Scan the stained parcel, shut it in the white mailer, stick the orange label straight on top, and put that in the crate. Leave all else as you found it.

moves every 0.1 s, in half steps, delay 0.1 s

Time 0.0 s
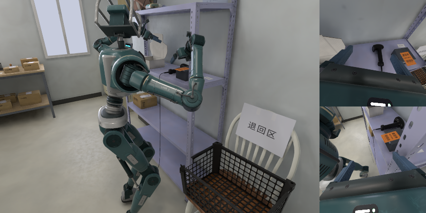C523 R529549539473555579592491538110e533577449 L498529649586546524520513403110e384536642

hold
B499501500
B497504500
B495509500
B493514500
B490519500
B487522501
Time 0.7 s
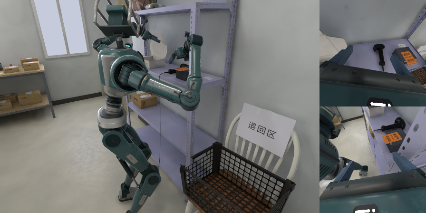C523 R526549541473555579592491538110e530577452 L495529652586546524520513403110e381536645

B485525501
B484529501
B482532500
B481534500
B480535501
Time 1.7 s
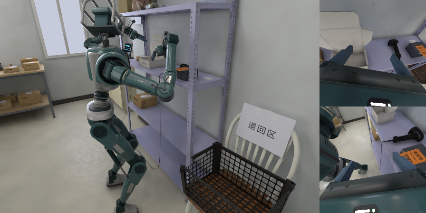C523 R499549571472555579592491538110e503577481 L467529681585546524520513403110e353536673

B481534501
B482532501
B483530500
B484527500
B486523500
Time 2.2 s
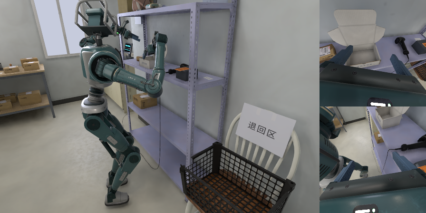C523 R484549586472555579592491539110e489577497 L452529697585546524520513403110e338536689

B489519501
B492515501
B494511500
B496507500
hold
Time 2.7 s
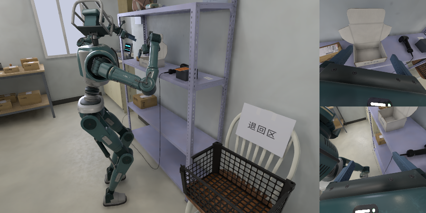C523 R476549595472555579592491539110e481577505 L444529705585546524521513403110e330536697

B500503502
B500506504
B499511506
B498516509
B497520511
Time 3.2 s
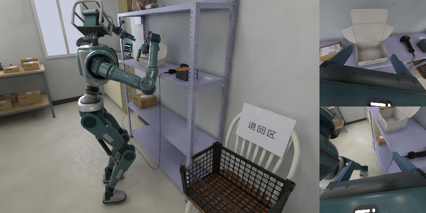C523 R475549598471555579591492540110e481577509 L442529708585546525522513403110e328536699

B497523513
B497526515
B496529517
B496532519
B496534520
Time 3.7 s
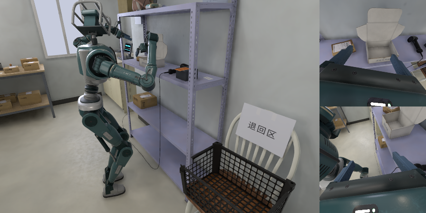C523 R469549615467555577589492544110e480577526 L430529723584546530527513405110e317536708

B495535521
B495536521
B495537521
B495538522
B495538522
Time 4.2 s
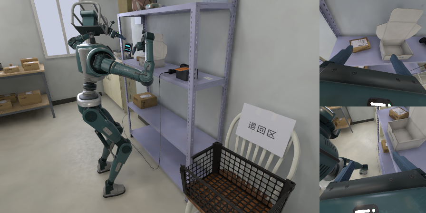C523 R459549640461555574585491551110e476577552 L411529744581546536534513407110e300536720

B496537522
B496536521
B496534520
B496532519
B496529517
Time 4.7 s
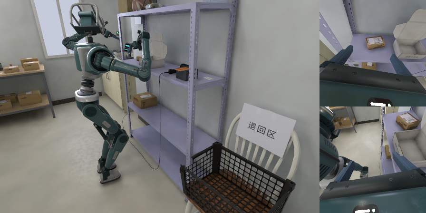C523 R447549664455555571581492558110e471577578 L391529765578546543542513410110e281536731

B496527516
B497524514
B498520512
B498516509
B498512507
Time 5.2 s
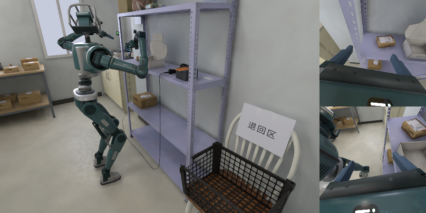C523 R436549681451555568577491563110e466577596 L375529778575546547547513413110e268536738

B499508505
B500504502
hold
hold
hold
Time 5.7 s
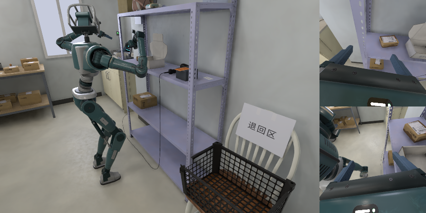C523 R434549685450555567577492564110e464577601 L371529781575546548548513413110e264536740

hold
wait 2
R500502500 L500502500
R500512500e500512500 L500512500e500512500
R500530500e500530500 L500528500e500530500
R500544500e500542500 L500544500e500542500
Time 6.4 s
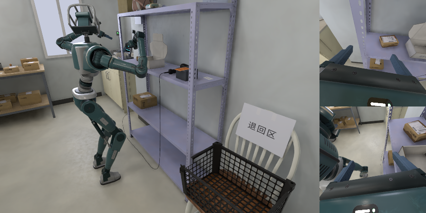C523 R434550685450555567577491564110e464578600 L371530781575546548548513413110e264537740

R500550500e497548496 L500552500e497546496
R500548500e497546496 L500548500e497542496
R500540500e500540500 L500540500e500538500
R500538500e502538501 L500538500e502538501
R500530500e505534504 L500530500e505540504
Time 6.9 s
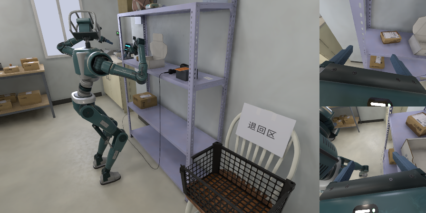C523 R434563685450555567577491564110e464590600 L371543781575546548548513413110e264549739

R500514500e502518505 L500516500e503524504
hold
hold
hold
L500500500
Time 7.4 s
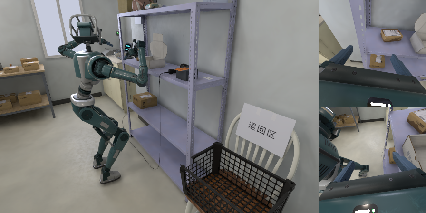C523 R434566685450555567577491564110e464595601 L371547781575546548548513413110e264554740

hold
hold
L506502501498502499500e504506511
L513502500495502496500e509514522
L521504499492504494500e514518531
L527506495490506493500e519524540
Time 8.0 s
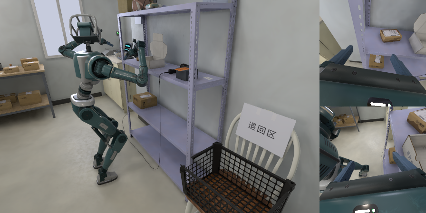C523 R434567685450555567577491564110e464595601 L372547781576546547547511413110e265555742

L535506492488508492500e525530549
L544506490486510491500e535530556
L552506487486510491500e544528561
L559502479486512491500e557532567
L564500472486512493500e570526568
